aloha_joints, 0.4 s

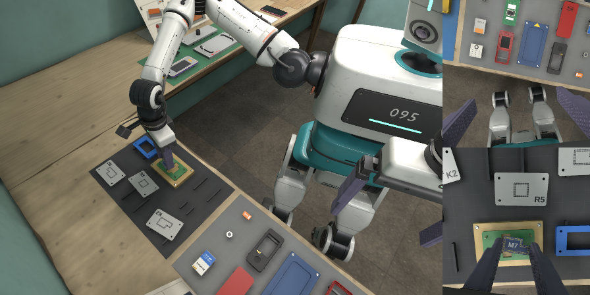R joints 29 117 -51 114 -75 64 -147, 271 -533 53, 0 -1 -100, -51 -86 0, 43. L joints 121 9 -85 87 121 -100 82, 373 -17 286, 0 0 -100, 0 -100 0, 128. Torso joints 317. Base. Camera 618 -199 681, -57 -24 -78, -38 92 0
[2.115, 0.161, -1.491, 1.517, 2.106, -1.750, 1.428, 1.00, 0.511, 2.048, -0.895, 1.993, -1.303, 1.117, -2.562, 0.34, 0.317, 0.000, 0.000, 0.000]

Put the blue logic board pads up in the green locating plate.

[2.115, 0.162, -1.491, 1.519, 2.106, -1.749, 1.429, 1.00, 0.512, 2.032, -0.928, 2.040, -1.345, 1.082, -2.693, 0.30, 0.317, 0.000, 0.000, 0.000]
